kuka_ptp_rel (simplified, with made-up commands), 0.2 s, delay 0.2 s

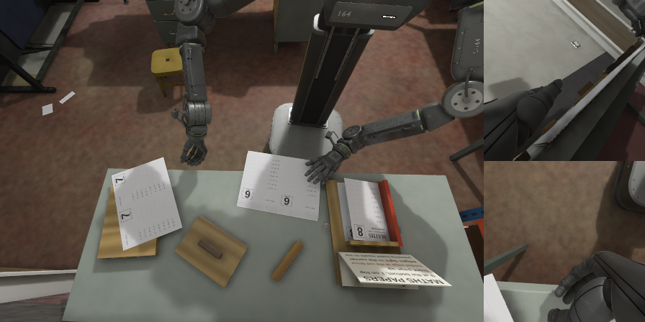R joints 34 67 -59 86 50 -53 -122, 510 -499 769, 75 -44 -50, -42 26 -87, 15, tips 12 25 105, 17 53 105, 3 53 106, -10 53 102, -23 55 92. L joints 51 18 -120 78 116 55 -44, 472 -49 706, 56 -43 -71, -56 44 -70, 25, tips 47 -87 63, 22 -121 81, 4 -129 86, -15 -122 82, -33 -101 74. Torso joints 714. Base. Camera 795 -216 1484, -40 -11 -91, -18 98 -4

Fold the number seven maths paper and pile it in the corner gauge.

R: PTP_REL {A1 0.74, A2 -1.90, A3 0.12, A4 -5.07, A5 1.65, A6 1.43, A7 -3.93}
R: GRIP(14.9)
L: GRIP(25.6)
